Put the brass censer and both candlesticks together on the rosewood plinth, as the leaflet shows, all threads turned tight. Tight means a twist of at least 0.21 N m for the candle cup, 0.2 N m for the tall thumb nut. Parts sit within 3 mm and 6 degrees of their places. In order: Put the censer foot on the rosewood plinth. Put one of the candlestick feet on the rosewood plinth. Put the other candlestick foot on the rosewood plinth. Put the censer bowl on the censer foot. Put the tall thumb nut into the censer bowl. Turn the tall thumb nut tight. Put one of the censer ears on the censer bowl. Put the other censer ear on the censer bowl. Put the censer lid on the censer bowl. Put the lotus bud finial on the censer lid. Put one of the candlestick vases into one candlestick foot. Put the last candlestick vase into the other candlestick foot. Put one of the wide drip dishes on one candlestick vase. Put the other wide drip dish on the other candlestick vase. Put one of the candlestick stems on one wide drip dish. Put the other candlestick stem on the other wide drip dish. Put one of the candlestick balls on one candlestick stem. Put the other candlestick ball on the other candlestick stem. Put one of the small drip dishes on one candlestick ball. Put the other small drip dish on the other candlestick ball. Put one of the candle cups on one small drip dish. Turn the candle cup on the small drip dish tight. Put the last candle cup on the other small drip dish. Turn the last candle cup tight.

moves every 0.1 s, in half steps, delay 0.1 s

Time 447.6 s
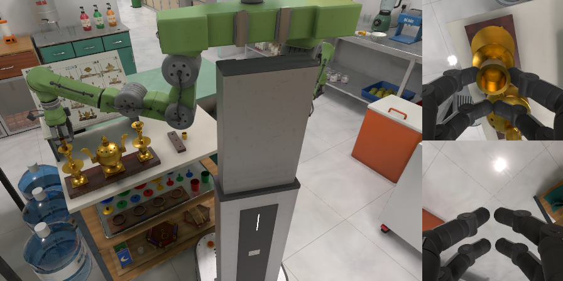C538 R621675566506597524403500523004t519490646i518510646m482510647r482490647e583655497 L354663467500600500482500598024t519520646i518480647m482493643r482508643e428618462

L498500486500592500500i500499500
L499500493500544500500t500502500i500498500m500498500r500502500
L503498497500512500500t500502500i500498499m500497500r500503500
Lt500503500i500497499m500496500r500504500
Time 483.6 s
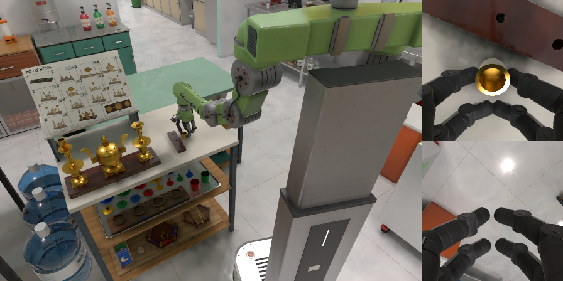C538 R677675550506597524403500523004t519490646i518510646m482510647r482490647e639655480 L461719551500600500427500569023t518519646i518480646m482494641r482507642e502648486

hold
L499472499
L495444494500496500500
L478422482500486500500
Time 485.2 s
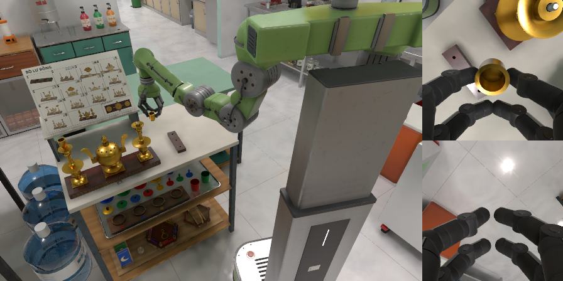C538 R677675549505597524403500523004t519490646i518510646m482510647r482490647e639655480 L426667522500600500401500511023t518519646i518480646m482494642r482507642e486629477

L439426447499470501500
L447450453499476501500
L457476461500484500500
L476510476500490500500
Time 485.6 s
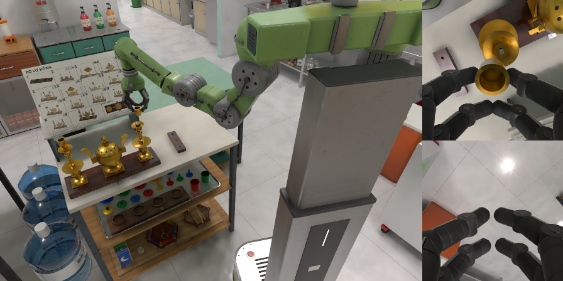C538 R677675549505597524403500523004t519490646i518510646m482510647r482490647e639655480 L415655512500600500400500492023t518519646i518480646m482494642r482507642e478616474

L492528491
L501524499
hold
hold
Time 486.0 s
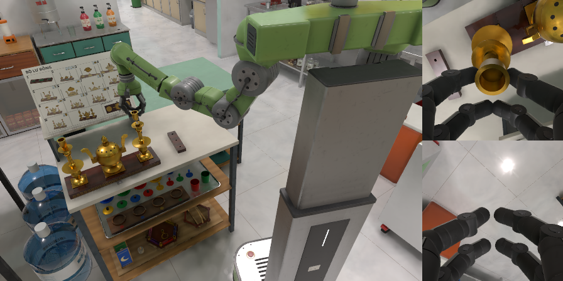C538 R677675550506597524403500523004t519490646i518510646m482510647r482490647e639655480 L412659510501600500401501489023t518519646i518480646m482494642r482507642e476618473

hold
L503498497
hold
L503502497
L506508498
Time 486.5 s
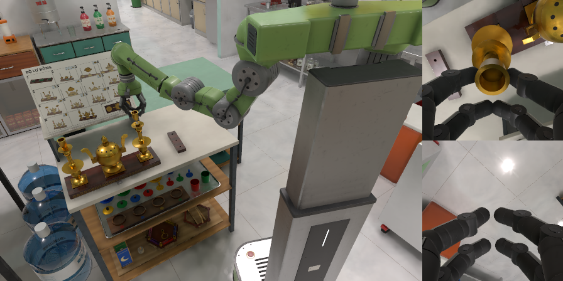C538 R677675549506597524403500523004t519490646i518510646m482510647r482490647e639655480 L412659510500600500401500489023t518519646i518480646m482494642r482507642e476619473

L506512498
L503510497
L501506499
L501506499
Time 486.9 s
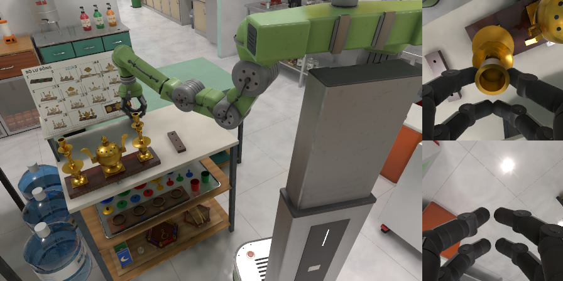C538 R677675549506597524403500523004t519490646i518510646m482510647r482490647e639655480 L413661510500600500401500489023t518519646i518480646m482494642r482507642e476621472

L503506497
L503506497
L503504497
hold
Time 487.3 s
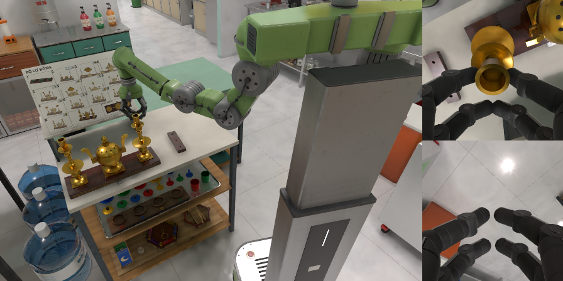C538 R677675549506597524403500523004t519490646i518510646m482510647r482490647e639655480 L413663510500600500401500489023t518519646i518480646m482494642r482507642e477622472

L501502499
hold
hold
L510502496501548499500t500488496i500518494m500504499r500496499
L517502495501596499500i500517494m500503499r500498499
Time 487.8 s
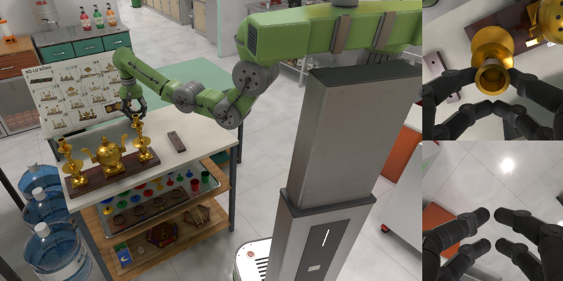C538 R677675549506597524403500523004t519490646i518510646m482510647r482490647e639655480 L413663510500600500401500489023t518519646i518480646m482494642r482507642e477622472

L520502493501620501500t500489496i500516494m500502499
L519502488501624501500t500490497i500515495m500501499r500499499
L516502485500626500500
L514502482500626500500i500514496r500499500
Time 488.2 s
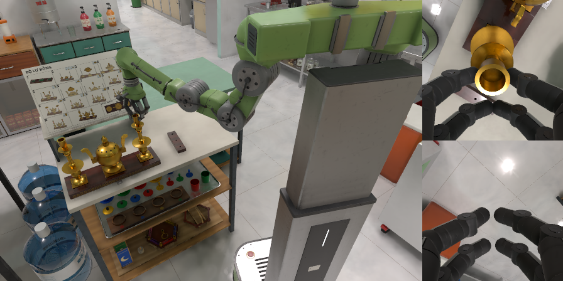C538 R677675549506597524403500523004t519490646i518510646m482510647r482490647e639655480 L416663509500600500420499559023t518519646i518480646m482494642r482507642e480620470

L508502479500624500500m500501500
L505502479500622500500e508492488
Re501502501 L500502479500624500500t500490497r500499500e502494490
L495502480500624500500t500493498i500511497m500501500e499500493
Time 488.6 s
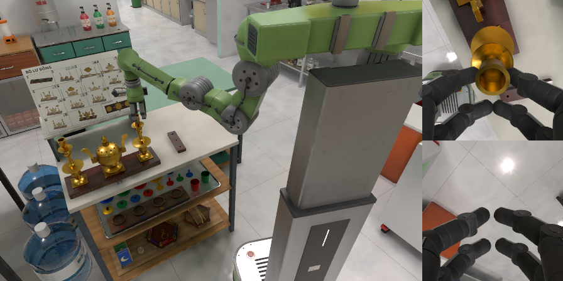C538 R677675549505597524403500523004t519490646i518510646m482510647r482490647e639655480 L418663505500600500505500600024t518519646i518480646m482493643r482508643e484616467

Re501504501 L491502481500624500500t500498499i500504499m500500499r500500499e496492493
L491502484500616500500t500501500i500499500m500499500r500501500e493494495
L494502490499576499500t500501500e493496498
Lt500502500i500498500m500498500r500502500
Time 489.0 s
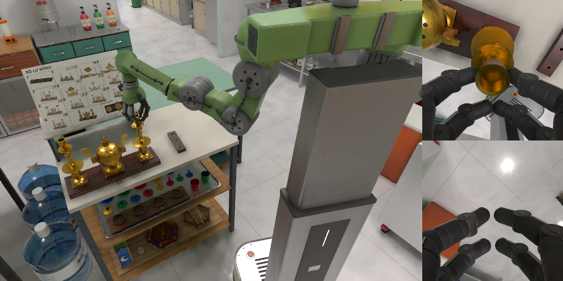C538 R677675549506597524403500523004t519490646i518510646m482510647r482490647e639656480 L417663502500600501572500569026t518520647i518479646m482493642r482508642e483615466

Lt500503500i500498500m500497500r500503500
Lt500506500i500495500m500491501r500509501
Lt500504500i500495500m500486503r500513503
Li500497500m500486503r500512503
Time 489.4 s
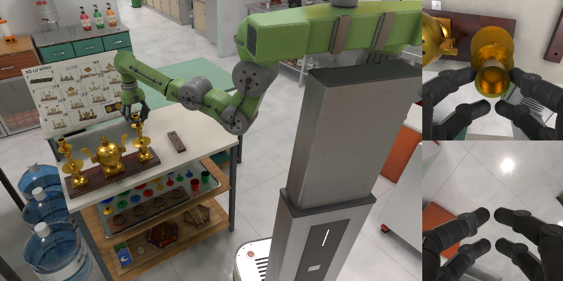C538 R677675550506597524403500523004t519490646i518510646m482510647r482490647e639656480 L416664502501600500581500559032t518524647i518476646m482489643r482512643e483615466

Li500500501m500490503r500509503
L504498502501474501500i500501500r500505501
L508494506501428501500m500497501r500503501
L509492510500394500500
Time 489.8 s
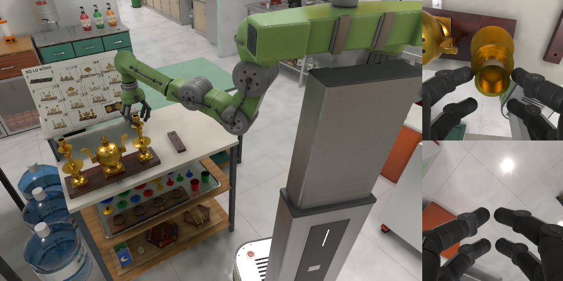C538 R677675549506597524403500523004t519490646i518510646m482510647r482490647e639656480 L417663502500600501572500569037t518526647i518473647m482475646r482525646e483617466

L509494513500380500500
L506498516500376500500m500499500r500501500
L502498517500376500500
L499498517500378500500e489510515
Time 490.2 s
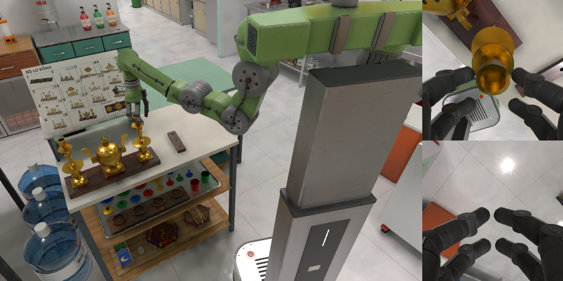C538 R677675549506597524403500523004t519490646i518510646m482510647r482490647e639656480 L418663505500600500507500600036t518526647i518474647m482474647r482526647e483620468

Re497492497 L495498515500376500500e488506513
L491498514501376499500e485504513
L487498509500378500500e484500512
L486500505500376500500e484502509
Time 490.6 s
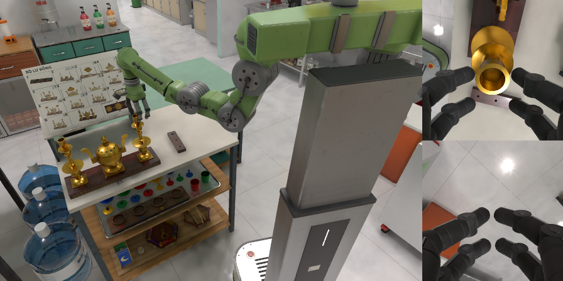C538 R677675550506597524403500523004t519490646i518510646m482510647r482490647e639655480 L416662508500600500428500569036t518526647i518474647m482474647r482526647e480622471

L484498503501376501500e485500508
L483498499501376501500e486500505
L483496496500378500500e486500502
L485498492500376500500e486500502
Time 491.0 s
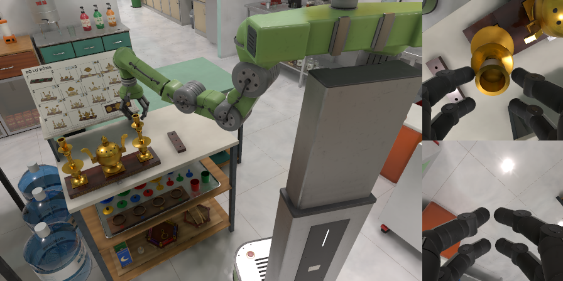C538 R677675550506597524403500523004t519490646i518510646m482510647r482490647e639655480 L413663509500600500401500488036t518526647i518474647m482474647r482526647e477622472

Re501498501 L487498488500376500500e489502499
Re500496500 L490498485500378500500e492504497
L493498483500378500500e496500493
L495498480500376500500e501498489
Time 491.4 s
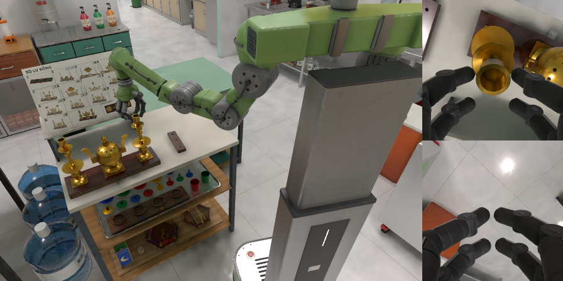C538 R677675549505597524403500523004t519490646i518510646m482510647r482490647e639655480 L410663507500600500445500416036t518526647i518474647m482474647r482526647e474622472

L500498479500376500500e503500489
L505498479500376500500e506502489
L508498479500376500500e509504489
L511498482500376500500t500499500i500502500m500502500r500498500e510504491
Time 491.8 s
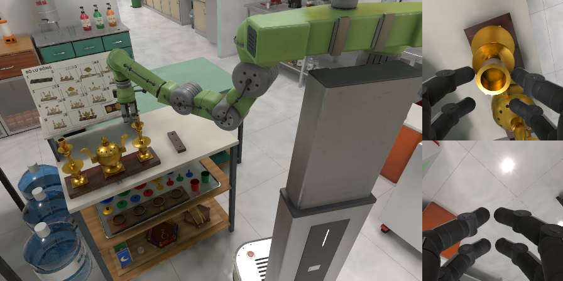C538 R677675549506597524403500523004t519490646i518510646m482510647r482490647e638655480 L409663504500600500529500404036t518526647i518474647m482474647r482526647e475622470

L514498485500376500500t500495498i500507498m500507498r500492498e512502489
L513498491501402501500t500495500i500505500m500505500r500495500e510502494
L510500494500448500500i500504500m500504500r500496500e506502498
Lt500500501i500503501m500503501r500497501e500502500
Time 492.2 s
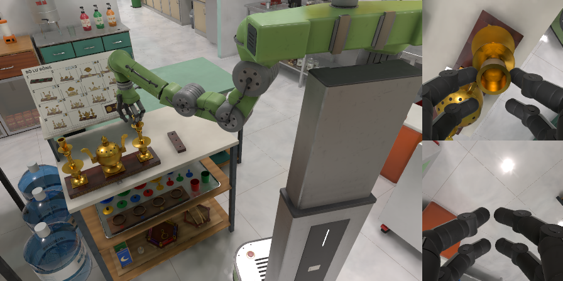C538 R677675549506597524403500523004t519490646i518510646m482510647r482490647e638655479 L411663501499600500592501461028t518522646i518479646m482479646r482521646e478623468

L501498499t500502500i500499500m500504500r500496500
Lm500504500r500496500
Lt500496499i500504499m500503499r500497499
Lt500492498i500510497m500506497r500493497
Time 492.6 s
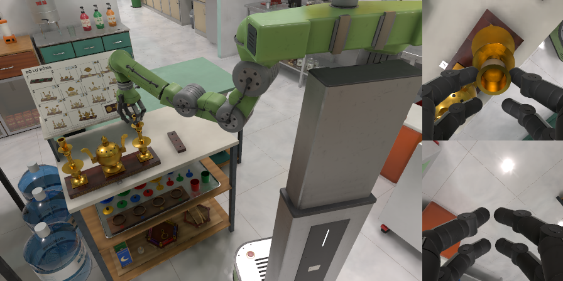C538 R677675550506597524403500523004t519490646i518510646m482510647r482490647e638655479 L412663501500600500593500463029t518523646i518478646m482482646r482518646e477623468

Lt500489497i500514496m500510496r500489496
hold
Lt500491497i500514496m500506498
L497498500501526501500t500491497
